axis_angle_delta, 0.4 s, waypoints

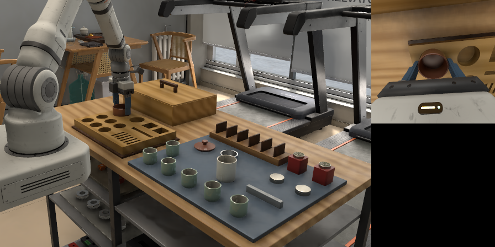R 507 252 55, 0 0 -100, -4 -100 0, 72. Base. Camera -321 -987 554, 64 68 -35, 73 -68 2

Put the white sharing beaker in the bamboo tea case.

position: 0.0 0.0 0.0; gripper: 8.6
base: 0.0 0.0 0.0
